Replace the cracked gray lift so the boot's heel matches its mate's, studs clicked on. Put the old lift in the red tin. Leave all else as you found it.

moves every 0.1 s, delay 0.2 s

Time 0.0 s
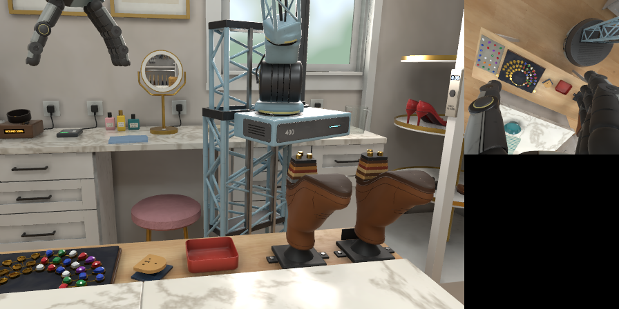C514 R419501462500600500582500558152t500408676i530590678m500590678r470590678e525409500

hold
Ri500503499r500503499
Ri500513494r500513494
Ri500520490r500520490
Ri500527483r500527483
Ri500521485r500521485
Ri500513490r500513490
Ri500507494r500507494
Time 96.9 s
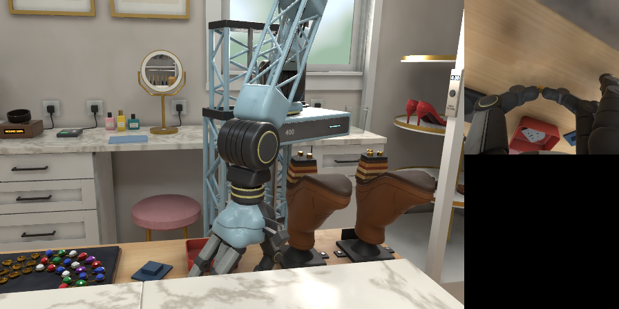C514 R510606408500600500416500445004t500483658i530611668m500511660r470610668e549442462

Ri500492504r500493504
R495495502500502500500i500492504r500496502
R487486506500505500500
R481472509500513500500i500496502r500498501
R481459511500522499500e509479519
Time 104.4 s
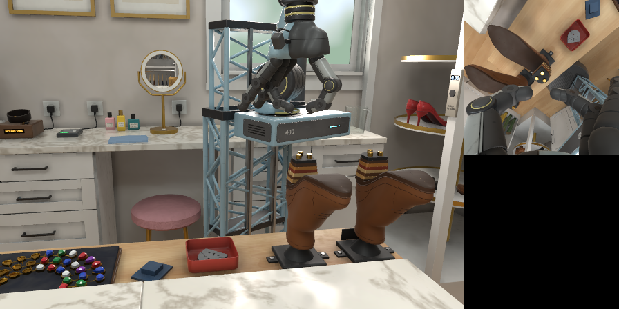C514 R538527445505600497421506561030t500472658i530625657m500525660r470625657e562396540

done
